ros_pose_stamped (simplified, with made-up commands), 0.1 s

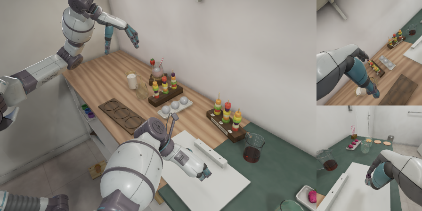R 816 -287 91, 44 14 -89, 28 -96 0, 4, tips 22 41 152, 25 76 154, 9 55 79. L 689 274 397, 0 0 -100, -100 0 0, 119, tips 21 14 152, 30 -130 154, 6 -130 154. Base. Camera 584 -700 756, 19 78 -60, 94 -32 -11
right_pose: {position: {x: 0.8163, y: -0.2865, z: 0.0910}, orientation: {x: -0.961, y: -0.139, z: -0.237, w: 0.036}}
right_gripper: {position: 0.0038}
right_thumb: {thumb_x: 0.0216, thumb_y: 0.0412, thumb_z: 0.1524}
right_index: {index_x: 0.0250, index_y: 0.0761, index_z: 0.1543}
right_middle: {middle_x: 0.0090, middle_y: 0.0547, middle_z: 0.0792}
left_pose: {position: {x: 0.6893, y: 0.2739, z: 0.3974}, orientation: {x: -0.707, y: 0.707, z: 0.001, w: 0.000}}
left_gripper: {position: 0.1190}
left_thumb: {thumb_x: 0.0215, thumb_y: 0.0137, thumb_z: 0.1519}
left_index: {index_x: 0.0299, index_y: -0.1296, index_z: 0.1536}
left_middle: {middle_x: 0.0058, middle_y: -0.1301, middle_z: 0.1545}
base: {forward: 0.0000, left: 0.0000, turn_left: 0.000}

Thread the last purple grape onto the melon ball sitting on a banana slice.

right_pose: {position: {x: 0.8520, y: -0.2432, z: 0.1083}, orientation: {x: -0.961, y: -0.137, z: -0.238, w: 0.036}}
right_gripper: {position: 0.0000}
right_thumb: {thumb_x: 0.0240, thumb_y: 0.0640, thumb_z: 0.1439}
right_index: {index_x: 0.0280, index_y: 0.0530, index_z: 0.1459}
right_middle: {middle_x: 0.0091, middle_y: 0.0547, middle_z: 0.0790}
left_pose: {position: {x: 0.6890, y: 0.2737, z: 0.3981}, orientation: {x: -0.707, y: 0.707, z: 0.000, w: 0.000}}
base: {forward: -0.0002, left: 0.0000, turn_left: 0.000}
